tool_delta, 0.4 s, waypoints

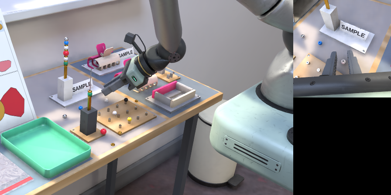R -46 601 1141, -73 67 9, 12 0 99, 22. Camera 647, 5 48 88, 99 -11 0

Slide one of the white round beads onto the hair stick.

R479499520
